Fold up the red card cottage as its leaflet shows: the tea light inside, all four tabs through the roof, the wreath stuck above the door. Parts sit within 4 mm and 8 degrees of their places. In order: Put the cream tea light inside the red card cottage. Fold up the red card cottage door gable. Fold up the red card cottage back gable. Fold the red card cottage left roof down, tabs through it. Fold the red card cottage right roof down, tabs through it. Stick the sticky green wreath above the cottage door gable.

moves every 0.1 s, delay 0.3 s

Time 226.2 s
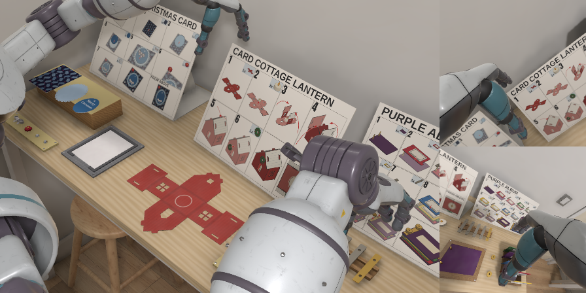C539 R562681407500600500583501556119t521486652i530630654m506630655e477664305 L503680575499600500418499443119t522514652i530370654m506370654e387679599

hold
B498498501
B492494503
B483487507
B474480511
B467473514
B461468516
B456465518
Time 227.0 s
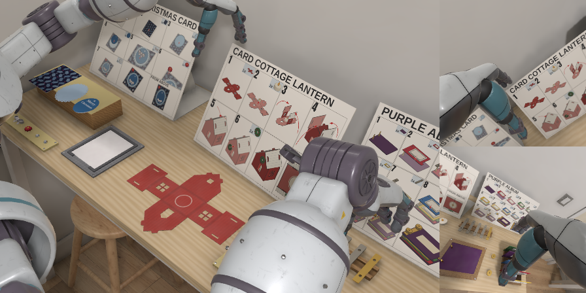C539 R560681405499600499582501558119t521486652i530630654m506630655e477664301 L499681572499600499419499442119t522514652i530370654m506370654e382679592

B453462520
B452461521
B453462520
B455464519
B458467517
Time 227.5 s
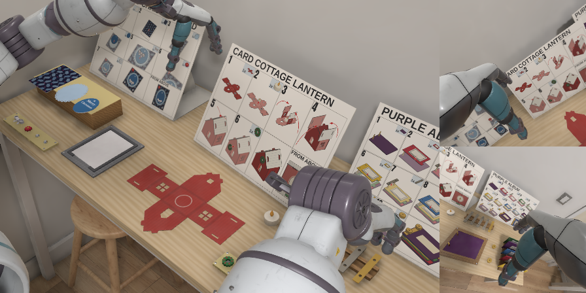C539 R553681390500600499578501563119t521486652i530630654m506630655e477664282 L482680553499600500423499437119t522514652i530370654m506370654e364679567

B463470516
B470476513
B478482510
B487490505
hold
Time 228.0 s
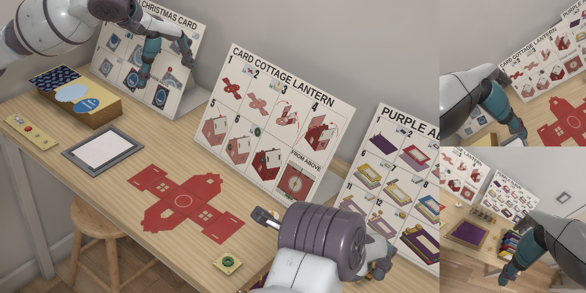C539 R548681377500600500574500567119t521486652i530630654m506630655e479664264 L467680535500600500427500432119t522514652i530370654m506370654e348679542

hold
hold
hold
hold
hold
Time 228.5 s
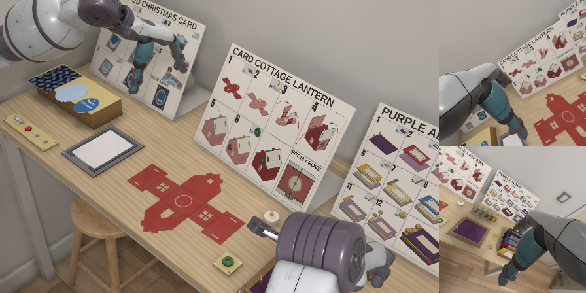C539 R548681376500600499573501568119t521486652i530630654m506630655e479665262 L465681533499600499427499431119t522514652i530370654m506370654e346679538

R500501500
R501503501
R502506500501501501500
R503510498502502502500
R504514498503503502500e501515498
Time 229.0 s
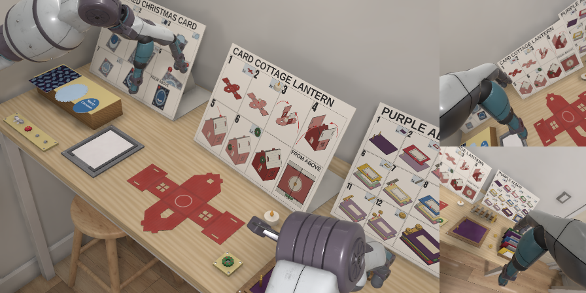C539 R548681375500600500573501568119t521486652i530630654m506630655e479665262 L465680533499600500427499432119t522514652i530370654m506370654e346679538

R505518499504503503500e501517498
R505521501504504503500e502521499
R505525503505504504500e504527501
R505528507505504505500
R505530511506504505500
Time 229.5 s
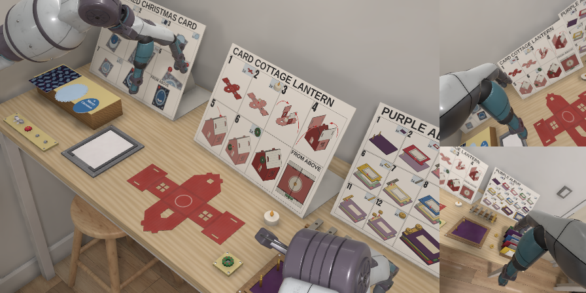C539 R549689375495600505577500564119t521486652i530630654m506630655e480673261 L465680532499600500427499432119t522514652i530370654m506370654e346679538

R503534515506504505500e508538508
R501536521506503505500e510545512
R499535527506502506500e510541514
R496535533506502506500e512539519
R493534540506501506500e512537521
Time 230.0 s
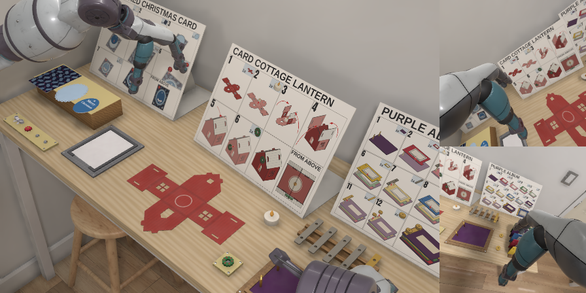C539 R551704382487598516581501559119t521486652i530630654m506630655e483690263 L465680532499600500427499431119t522514652i530370654m506370654e346679538

R490532546506500505500e514536527
R487528551506499505500e514533529
R483525555506499505500e515531533
R479522559506498504500e515528536
R476518561505497503500e515525538
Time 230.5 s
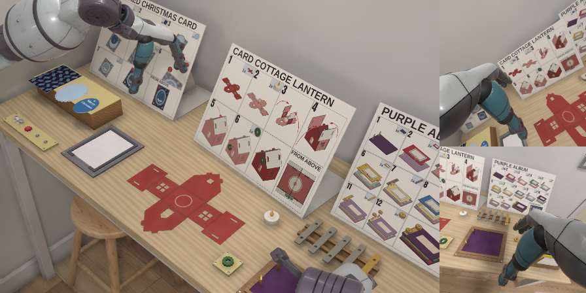C539 R547721403478594525581503559119t521486652i530630654m506630655e490708276 L465680532499600500427499431119t522514652i530370654m506370654e346679538

R473514561504496503500e515520540
R471510560504496503500e515516541
R470507559504496502500e514512540
R469504556504496501500e512509539
R468501552503496500500e511506538
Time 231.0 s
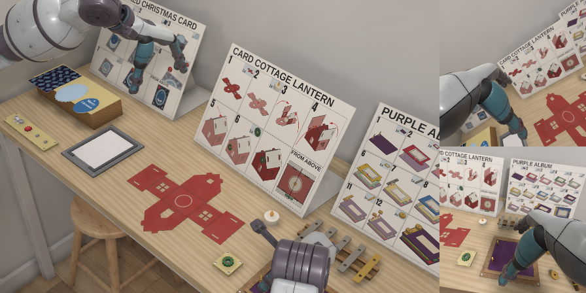C539 R533729436469590531577504564119t521486652i530630654m506630655e498720296 L465680533499600500427499431119t522514652i530370654m506370654e346679538

R468500547503496500500e509505535
R470499542502496500500e509502532
R474498537502496499500e508498529
R477498531502496499500e506498525
R481498525e504499520
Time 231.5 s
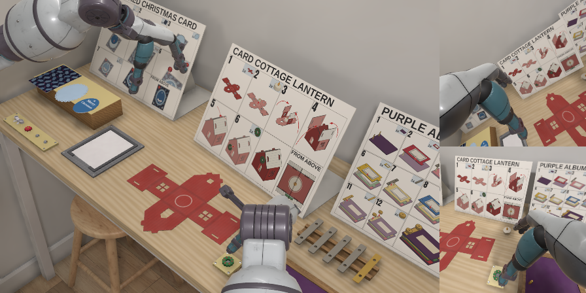C539 R517730460467589532572502569119t521486652i530630654m506630655e504723315 L465680533499600500427499431119t522514652i530370654m506370654e346679538

R484499519501498500500e503500516
R489498513e502499510
R494500507501499500500
R498499502 L500500500
hold
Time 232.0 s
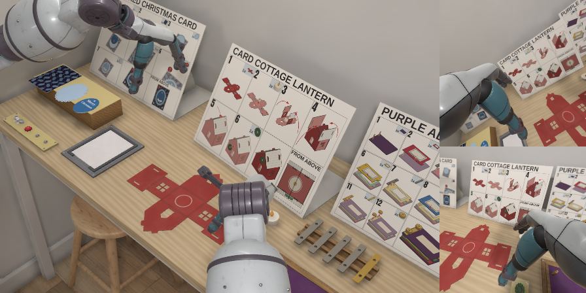C539 R509729471466588532569500572119t521486652i530630654m506630655e506722325 L465680533499600500427499431119t522514652i530370654m506370654e346679538

hold
hold
hold
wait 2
R501500501
hold
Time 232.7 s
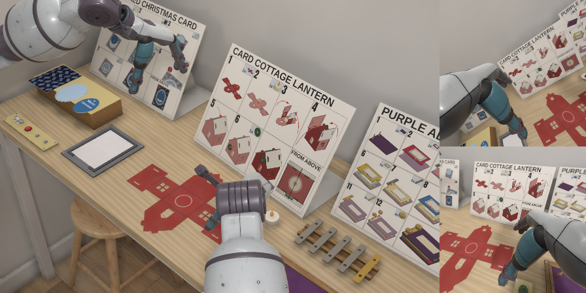C539 R509729471466588533569500572119t521486652i530630654m506630655e506722325 L465680533499600500427499431119t522514652i530370654m506370654e346679538

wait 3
Li499500500m500510500
Li496500500m500537493
Li493500499m501565468
Li493500499m502562450
Lm503537448
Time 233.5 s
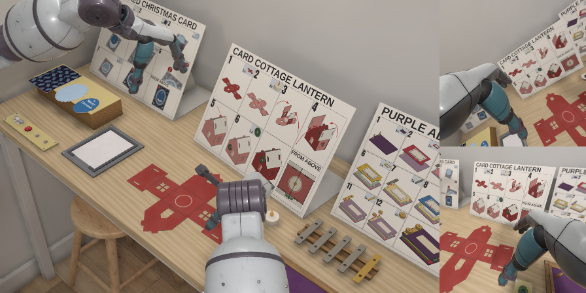C539 R509729472466588533569500572119t521486652i530630654m506630655e506722326 L465680533499600500427499431111t522514652i527371654m506394652e346679538

hold
hold
Lm500501496
hold
hold
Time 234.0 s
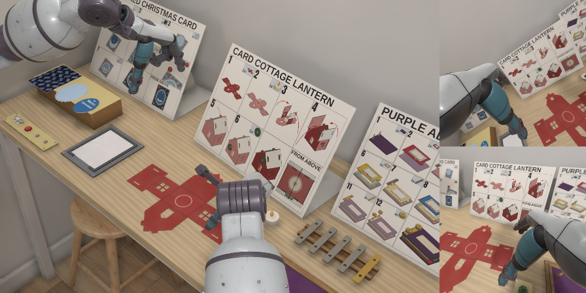C539 R509729472466588533569500572119t521486652i530630654m506630655e506722326 L465680533499600500427499431085t522514652i522371653m508445595e346679538

Ri498500500m500484500
Ri495500500m500452488
Ri493500499m502431459
Ri494500499m503443442
Rm503472452
hold
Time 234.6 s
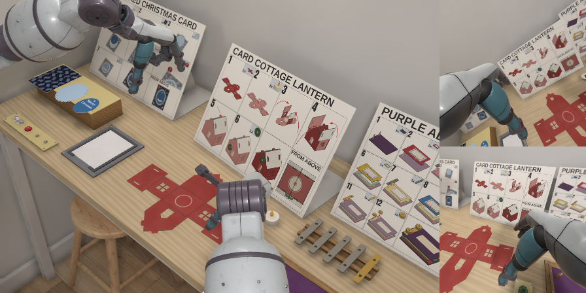C539 R509729472466588533569500572093t521486652i524629653m506569630e506722326 L465680533499600500427499431085t522514652i522371653m508446593e346679538

Rm500499493
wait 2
Ri499498501 L500501500i500503501
R499501500t500504501i499489502 L498506500499500499500t500496501i500511502
R499502501t500507501i500486502 L496513499498499498500t500493502i500514502
R499504502t500510501i500485501 L492524499496498496500t500490501i500514501
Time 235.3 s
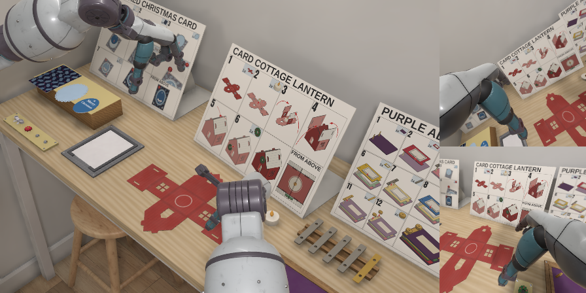C539 R509729472466588533569500572085t521486652i522629653m508554593e506722326 L465680533499600500427499431085t522514652i522371653m508446593e346679538

R499506504t500510501i500495500 L490534497494498493500t500489500i500505500
R498508504t500510500i500496500 L487546498493498492500t500489500i500505500
R497509505t500501500i500499500 L485552497492497491500t500496500i500501500e458537503
R497510504t500506501i501491501m500500498 L483555497491497490500t500495501i500511500m500500498e454536500
R497511504t500501500i500499500m500500499 L483555496491497490500t500499500i500501500m500500499e452535498
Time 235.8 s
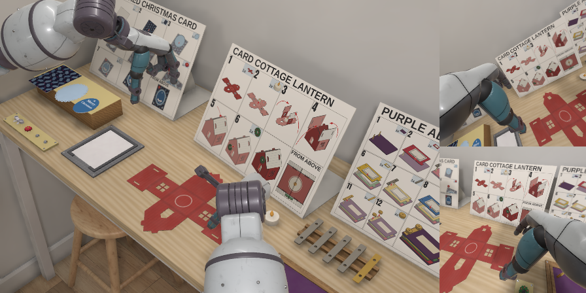C539 R509731473466588533569500572064t522499653i521613655m508554593e506723326 L461694531508599493429500430063t522500653i522387655m508446593e337690540

R497509505t500504500i500499500 L484554496491497490500t500497500
R497511505m500500501 L484555496490497490500i500496500m500500501
R498510505t500503500 L485553497491497490500t500498500i500504500
R498511504t500509500i501490500m500500499 L486552497492497491500t500489500i501514500m500500497e459525489
R498512503t499500500i500501500m500500501 L489545496493498493500t500499500i500499500m500500501e468519490
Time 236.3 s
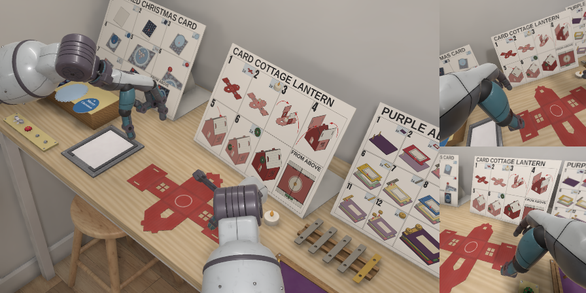C539 R507735475466588533569500572059t522503654i522610655m508554592e505726328 L455718529523595480433501426058t522496654i522390655m508446592e314708539

R499515501500500499500t500502500i500498500m500499500 L491538498495499495500m500500501e475513492
R500517501t499497500i499506500m500500501 L495529499497499497500e484511494
R500515500t500499500 L498521500e491508496
R500511500 L500513500e496504498
R500508500 L500509500
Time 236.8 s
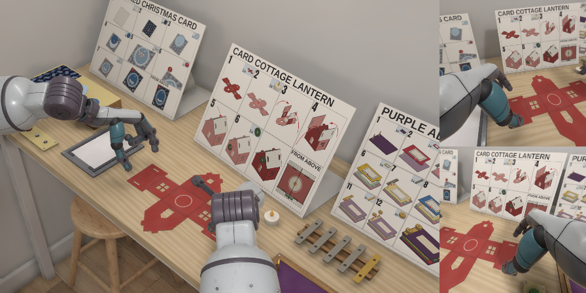C539 R506743476467588533569499572053t521507654i522607655m508554593e504729328 L449742527536589471436500423055t522493654i522390655m508446593e299717534

R500504500
hold
L500500500
hold
hold
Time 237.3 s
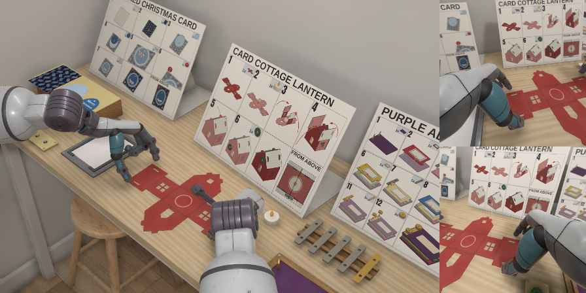C539 R506746476467588533569499572056t521506654i521610655m508554593e503730327 L449746527536588470436500423056t522494654i522390655m508446593e298718534

R500502500 L501504501
R500507499499500501500 L502511503500500499500
R500509499 L503514503
R500507501 L502509502
R500504501
R499503501
R499503501 L500501500
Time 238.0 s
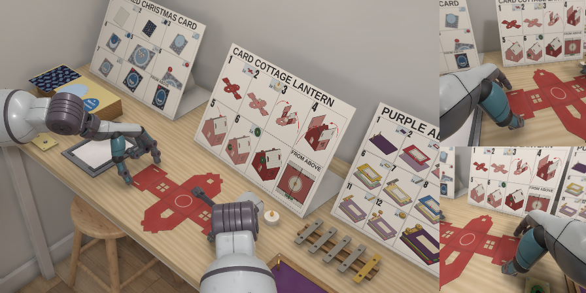C539 R506749476466588532569500572056t521506654i521610655m508554593e503731327 L450750528537588470436501423056t522494654i522390655m508446593e298720533

R499503501t499499499 L501502500
hold
Rt499501500 Lt499500500
Rt500509500i501492500m500500497
Rt500515500i501486500m500499496 Lt499500499
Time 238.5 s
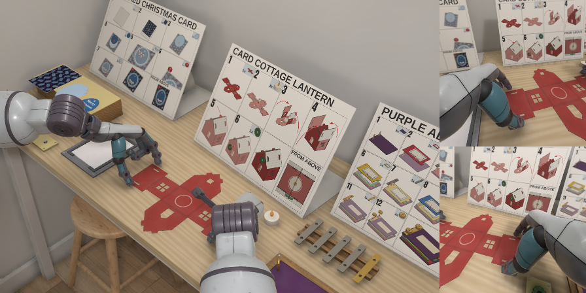C539 R506749476466588532569501572056t522506653i521610655m508554593e503731328 L450750528537588470436501423056t522494654i522390655m508446593e298720533

Rt500512500i501489500
Rt499511500i500491500m500500496 Li499501500
Rt499512499i500490499m500500496 Lt500496500i500505500
Rm500500496 Lt500492501i500508500
R500504501m500500496 Lt499489501i500510500
